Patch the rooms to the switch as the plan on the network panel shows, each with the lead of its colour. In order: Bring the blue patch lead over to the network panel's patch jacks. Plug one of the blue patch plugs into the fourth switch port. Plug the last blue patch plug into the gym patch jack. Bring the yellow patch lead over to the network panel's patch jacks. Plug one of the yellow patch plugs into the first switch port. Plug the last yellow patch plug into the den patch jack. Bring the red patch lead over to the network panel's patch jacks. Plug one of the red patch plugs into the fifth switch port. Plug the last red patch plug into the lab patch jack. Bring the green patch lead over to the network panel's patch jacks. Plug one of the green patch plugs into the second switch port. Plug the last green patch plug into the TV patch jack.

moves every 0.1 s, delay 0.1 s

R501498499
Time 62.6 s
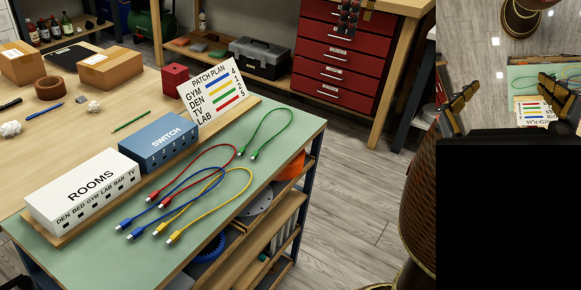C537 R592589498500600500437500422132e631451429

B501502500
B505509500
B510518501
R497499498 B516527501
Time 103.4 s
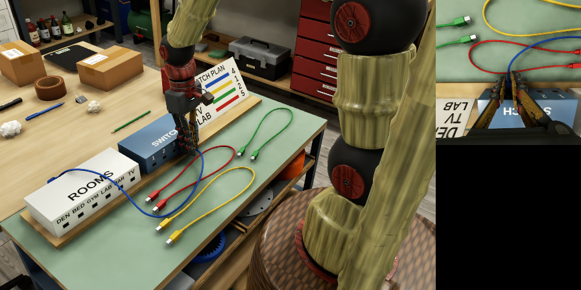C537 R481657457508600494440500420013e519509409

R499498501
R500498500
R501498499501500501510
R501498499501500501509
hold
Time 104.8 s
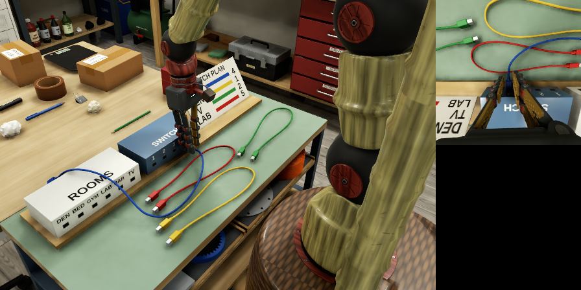C537 R481653457507600495440500420022e522507406

R492456493501498502500
R482460490500497501540
R468470486499494499540
R457480482499492497540
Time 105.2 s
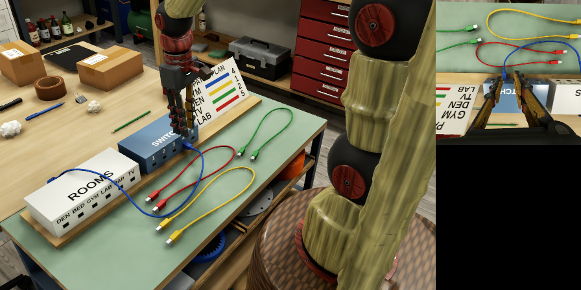C537 R477636454504600497443500418032e527499397

R449490479498491497500
R448495477498491497500
R448498477498491497500
R448498477498491498500
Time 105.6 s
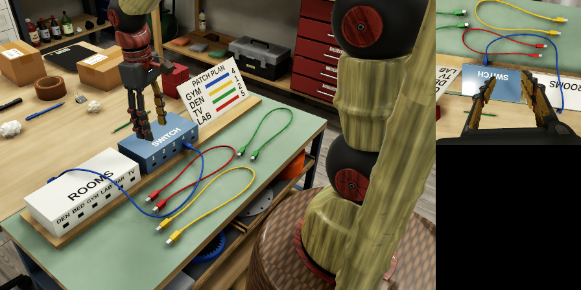C537 R456633445510599496454501411066e517501395

R448499478498491498500
R448499478498491498500
R448499478498491498500
R448499479499491498500
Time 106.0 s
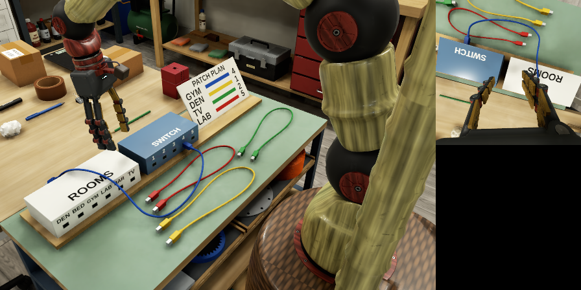C537 R434632436515599495466501406068e503508395

R450501479499491498500
R451504480499491498500
R455509481499492498500
R460515483499493498500
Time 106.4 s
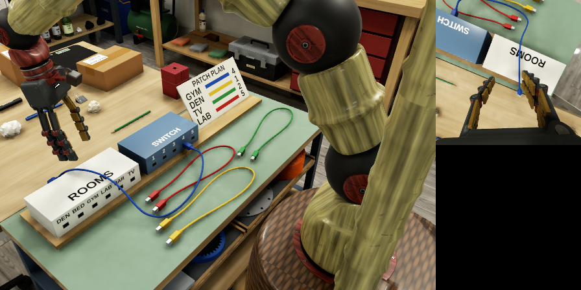C537 R413634427520598496479501402068e488517393

R465518485499493498500
R469519487499494499500
R477514490500496500500
R486509493500497500500
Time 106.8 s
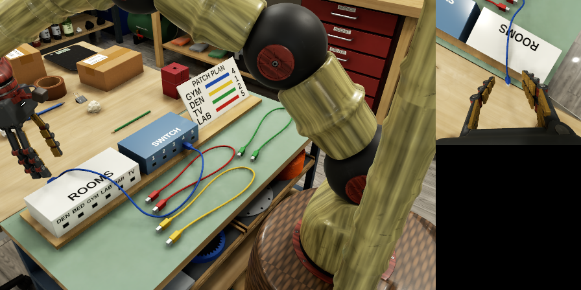C537 R398642420524597497488500401068e474530391

R494502497
hold
hold
hold
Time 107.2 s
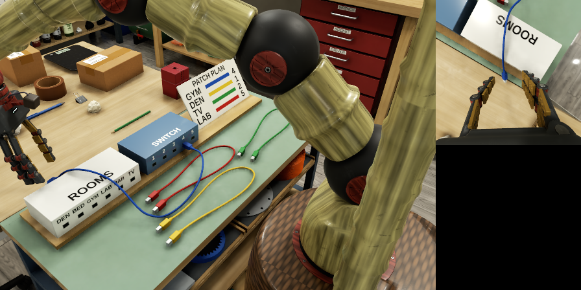C537 R395643419524597498490500401068e471534390

R501499500
hold
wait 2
R502499501
hold
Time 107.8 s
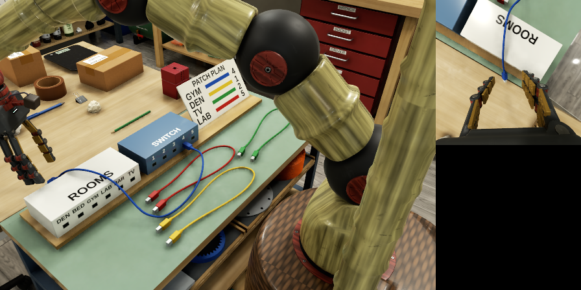C537 R395643419524597498490500401068e471534391

hold
hold
R502496502496504501493
R504494504491510502476
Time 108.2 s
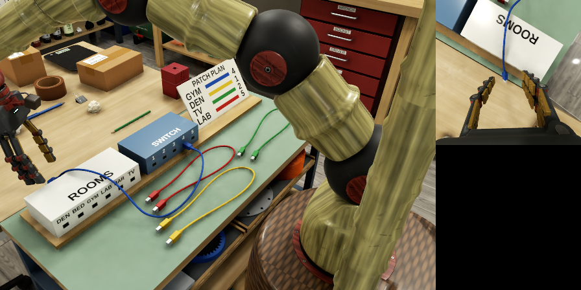C537 R395644419524597498490500401068e471535391

R508492510483517504500
R510492513477523505468
R510495515472526503500
R510499514470526500500
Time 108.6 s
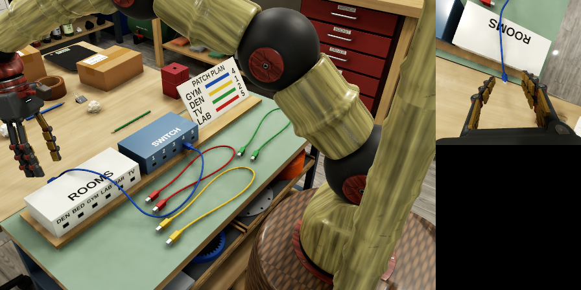C537 R398641423515594468465475410059e475537405

R509506513469525496500
R508509511471522493500
R507509508477517493500
R505505505484512496500
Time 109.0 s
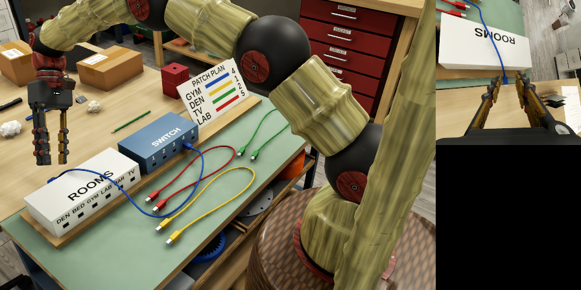C537 R400644428505575434439450438036e476549419

hold
R503499500497502500500
hold
hold
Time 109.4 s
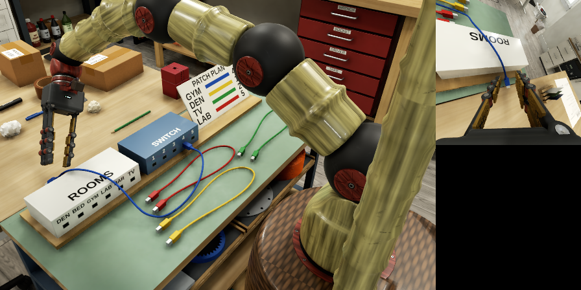C537 R401645429500564424432444453036e477555425

R500502498502499497500
R499505496504498494500
R497511491506496491500
R497515488507495490500
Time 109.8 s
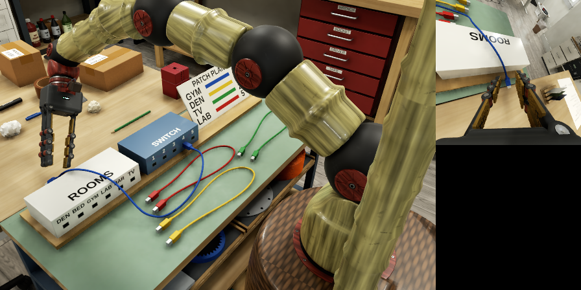C537 R401647429503566425430448451036e475557424

R499515487505496492500
R501512488503498495500
R503508491
R503504493
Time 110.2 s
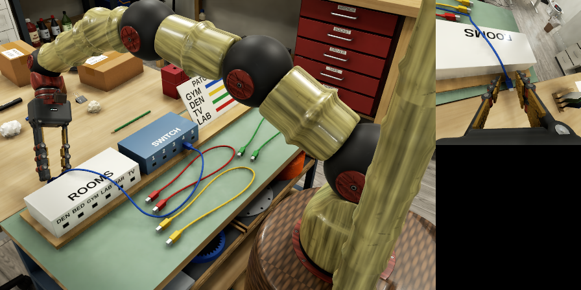C537 R399653424515570430427460444036e470562420

R503501497
hold
hold
R501498500500500500464
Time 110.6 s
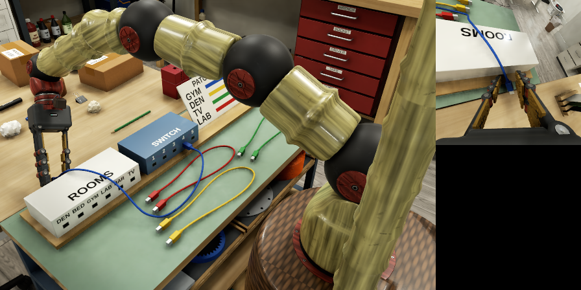C537 R400655422515570431427461444036e470561419

hold
hold
hold
hold
hold
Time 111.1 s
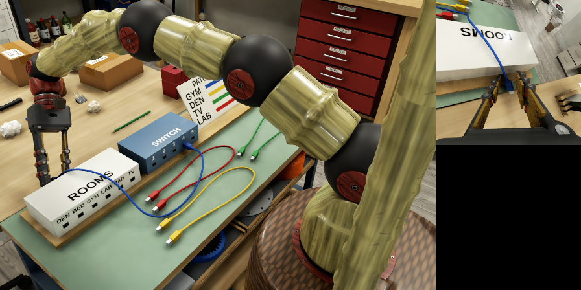C537 R400655422516570431427461444034e470561419

hold
hold
hold
hold
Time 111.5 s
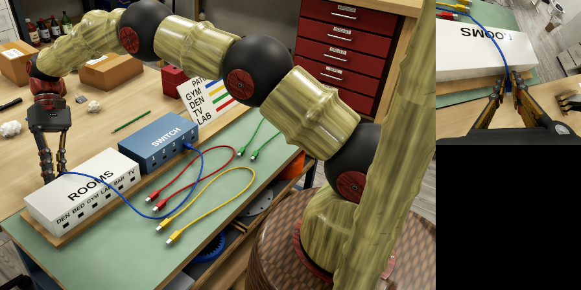C537 R400655422516570431427461444014e470561419

hold
hold
hold
hold
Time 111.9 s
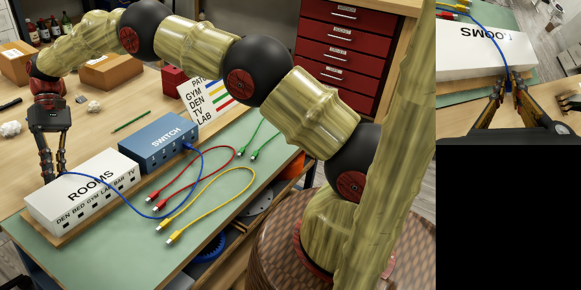C537 R400655422516570431427461444013e470561419

hold
hold
R502497500
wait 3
R502492499502498501500
R503483499504495502500
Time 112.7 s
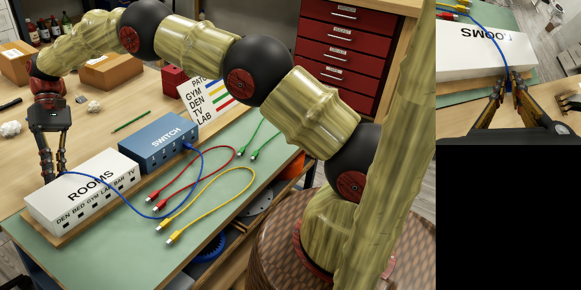C537 R400655422516570431427461444013e470561419

R505470498507490504500
R510463495510485506500
R519464489514479510500
R530473484518474512500
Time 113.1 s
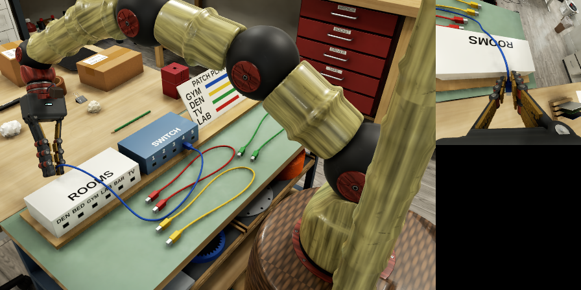C537 R402645422520577439437462432013e472550414

R538483480518473514500
R540491480517474515500
R541495480516475515500
R542497479515477516500
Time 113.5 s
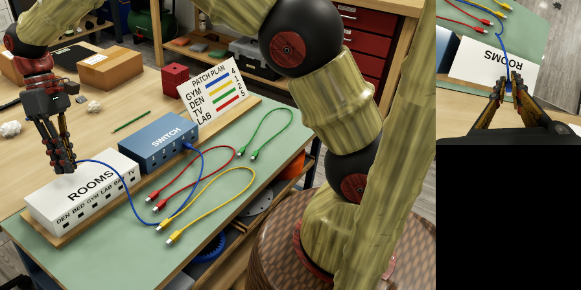C537 R415638414519593468473473408013e485522397

R544498477513478517500
R547502475511480517500
R548506475510482517500
R542516480507486514500
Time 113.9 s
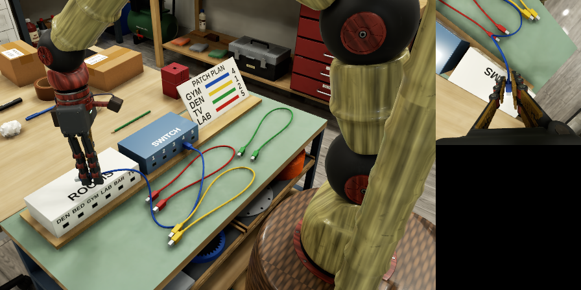C537 R433639405502599490508490401013e507503382

R531523486504490510500
R515527495502495505500
R502526502501498502500
R496520505
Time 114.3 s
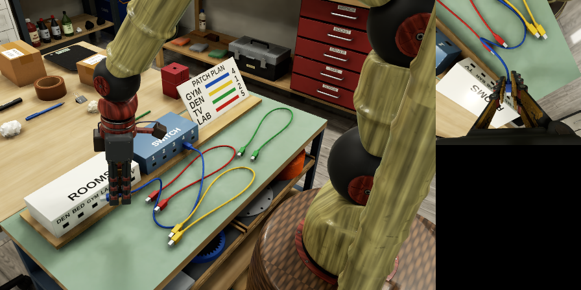C537 R446648399487599497524500403013e518500377

R497513504
R500505502
hold
hold
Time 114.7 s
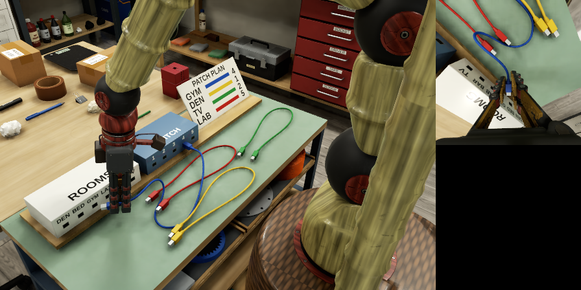C537 R445655400487599497525500403013e514503379

hold
R499499499500505500500
R498499497500511500500
R497500494500520501500
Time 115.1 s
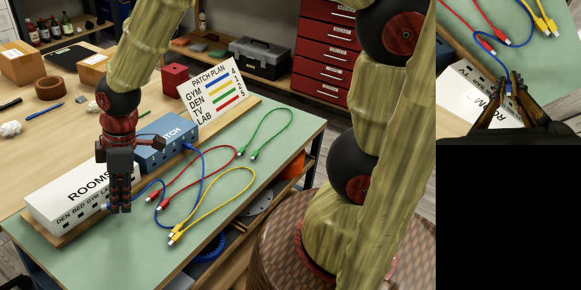C537 R444654400487599497522500403013e513503379

R497500492500528501500
R496501491500533501500
R495501490500535502500
R495501490500534502500
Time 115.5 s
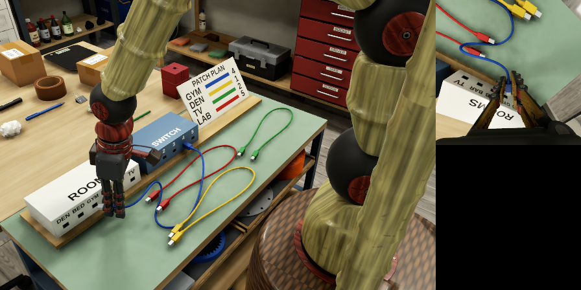C537 R443655398486599503487501401013e512503376

R496500491500532501500
R497499494500525501500
R498499496500517501500
R500499498500509501500
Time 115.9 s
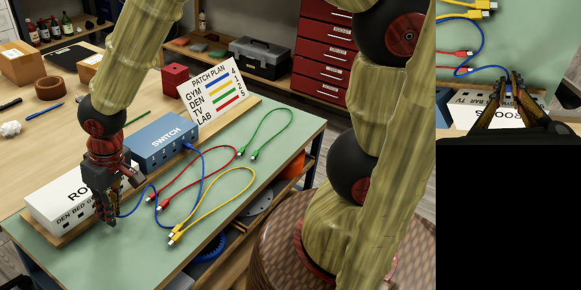C537 R440656394487599509446501416013e510504373

hold
hold
R501498500
hold
R499499501
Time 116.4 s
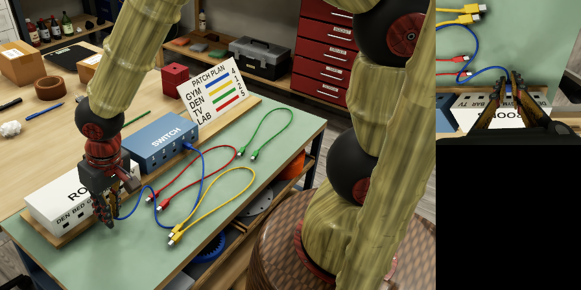C537 R440656393487599510440500420013e510504372

R497500503
R495501505
R494501506
R494500506
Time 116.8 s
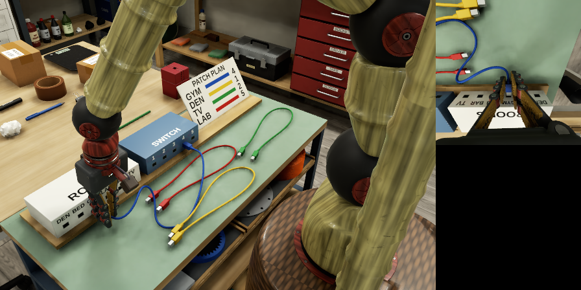C537 R438657395487599510440500420013e508505373

R496498505
R496498504
hold
hold
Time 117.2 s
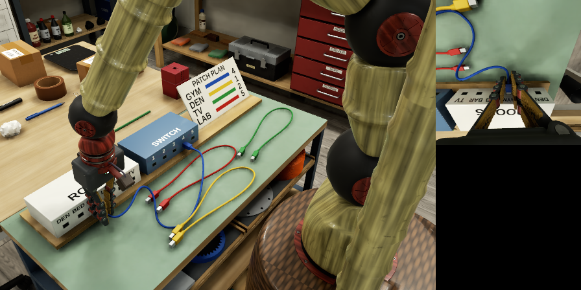C537 R436657396487599510440500420013e507506374

hold
R499498502
R498498503
R496498504
R494498505
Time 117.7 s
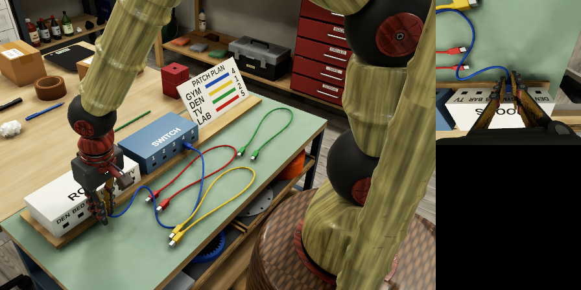C537 R436657396487599510440500420013e507506374

R493498506
R494498506500500501500
R495497506499500499500
R496496505497499497500
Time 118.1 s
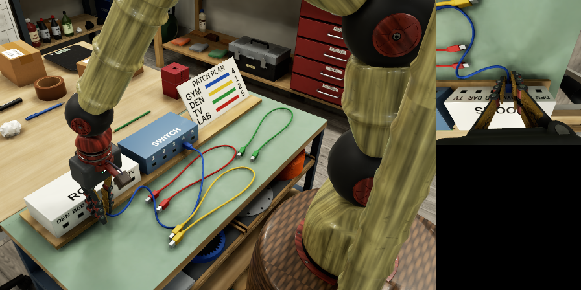C537 R435657397489599509440500420013e505507375

R496497505498498498500
R496498505502497502500
R497500504506499507500
R496501504507501510500
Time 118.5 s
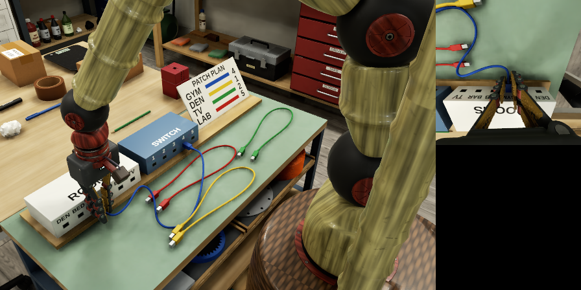C537 R435657397491599508442501418013e504507376

R495500503504504507500
R495499503501505503500
R495498503499503499500
R496498504498499498500
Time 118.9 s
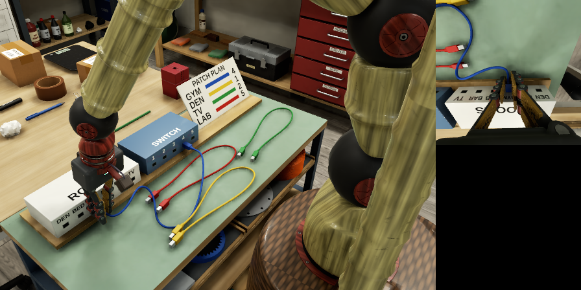C537 R435657397485598512438500421013e506507374

R496498504
hold
R496499504501500501500
hold
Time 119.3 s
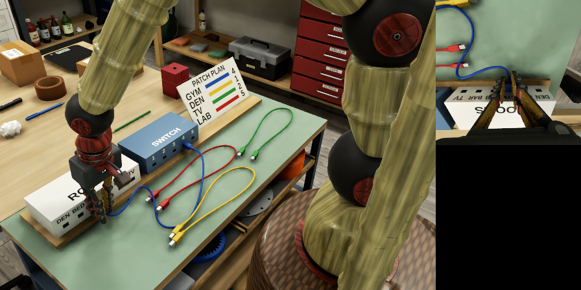C537 R435657397488599510439500420013e505507375

hold
R497498503
R499498501
R500498500
R501498499500500501510
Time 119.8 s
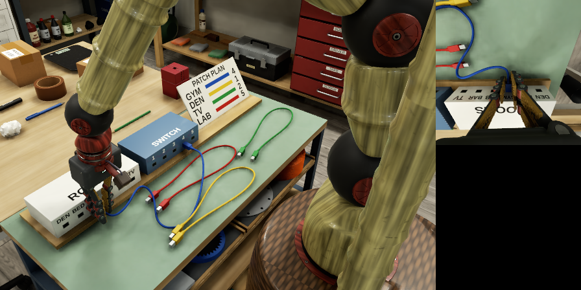C537 R435657397488599510439501420013e505506375

R502498499500500501509
hold
hold
hold
hold
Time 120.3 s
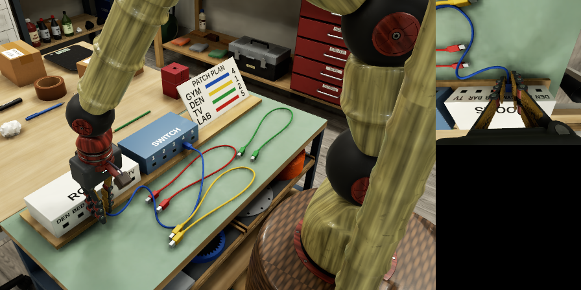C537 R435657397487599510439500420013e506506374

hold
hold
hold
hold
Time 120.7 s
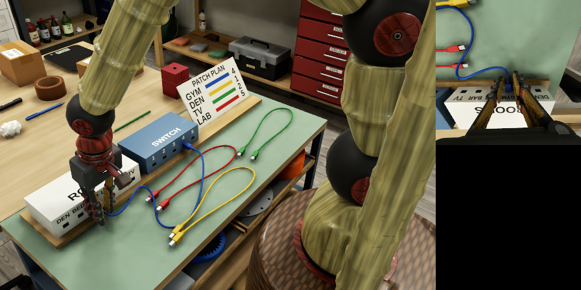C537 R435657397487599510439500420022e506506374

hold
R502492500499500499500
R502483500
R502469499498500498500
R505460499497500496500
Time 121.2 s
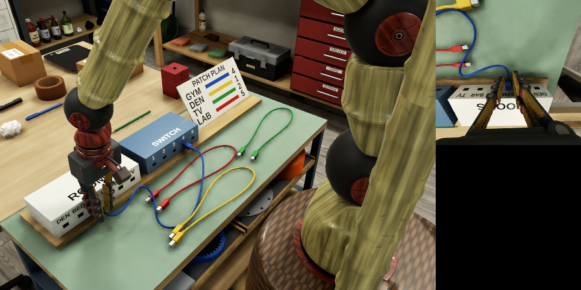C537 R436653397488599509440500420022e508505374

R511460503497500496500
R520469509497500496503
R532483517498500497500
R542495523
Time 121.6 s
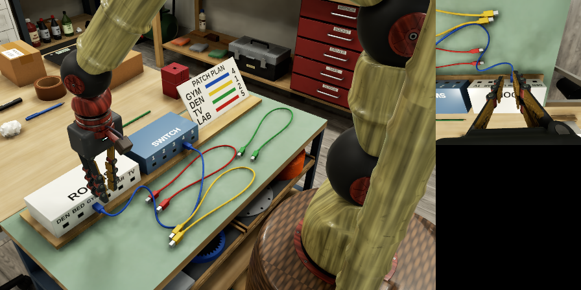C537 R441639399493600505440500420022e516498373

R549503527499500498500
R551504528
R551505529499501498500
R551506528
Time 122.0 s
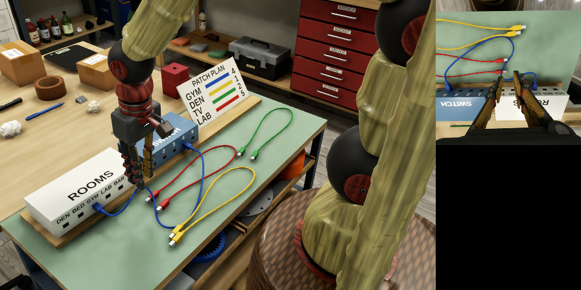C537 R460641410495600503440500420025e526495376

R551506529
R551506529500500498500
R552505529
R551505529500500498500
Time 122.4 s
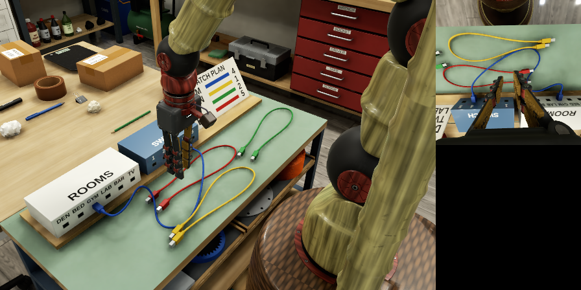C537 R483644423496600502439499421025e536494380

R551506528500500498500
R550506528500501498500
R548506527500501498500
R545505525500500498500
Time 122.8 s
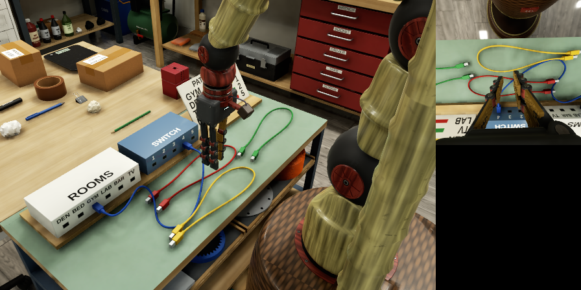C537 R500646433497600501439499421025e540494383

R542504523500500497500
R537504521
R528503516
R519501511
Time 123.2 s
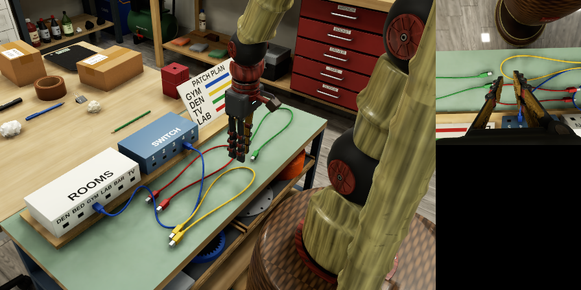C537 R516649443499600500439499421025e544495388

R509499505
R503499501
R501499500500500499500
hold
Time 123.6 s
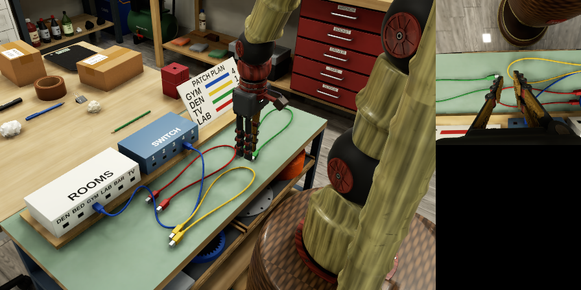C537 R519649445500600500439500421025e545495389

hold
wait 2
R500499498
R499499498
hold
